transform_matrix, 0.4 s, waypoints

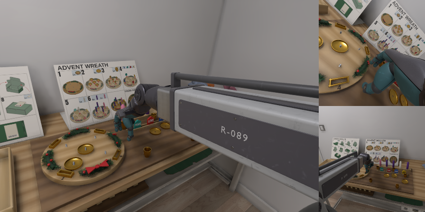R 672 45 83, 1 1 -100, 99 16 1, 60, tips 15 10 122, 23 85 123, 6 85 123, -9 31 77, -18 32 69. Base. Camera 126 279 493, 73 -53 -43, -54 -84 10
matrix: -0.157 0.988 0.010 0.672 0.988 0.157 0.010 0.045 0.008 0.011 -1.000 0.083; gripper: 0.060; thumb: 0.015 0.010 0.122; index: 0.023 0.085 0.123; middle: 0.006 0.085 0.123; ring: -0.009 0.031 0.077; little: -0.018 0.032 0.069
base: 0.000 0.000 0.000

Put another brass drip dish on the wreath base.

matrix: 0.321 0.947 0.010 0.697 0.947 -0.321 -0.002 -0.074 0.001 0.010 -1.000 0.082; gripper: 0.061; ring: -0.008 0.031 0.077; little: -0.018 0.032 0.070
